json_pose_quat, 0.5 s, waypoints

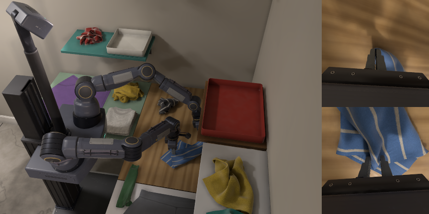R 554 126 766, 7 0 -100, 3 -100 1, 22. L 725 221 812, 36 -25 -90, 3 -96 28, 2. Base. Camera 681 -927 2154, -13 70 -70, 99 16 -2
{"right": {"position": [0.554, 0.126, 0.766], "rotation": [0.002, 0.999, 0.016, 0.033], "gripper": 0.022}, "left": {"position": [0.725, 0.221, 0.812], "rotation": [0.136, 0.974, 0.039, 0.179], "gripper": 0.002}, "base": [0.000, 0.000, 0.000]}

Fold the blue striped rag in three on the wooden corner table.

{"right": {"position": [0.555, 0.126, 0.766], "rotation": [-0.001, 0.999, 0.016, 0.034], "gripper": 0.019}, "left": {"gripper": 0.004}}
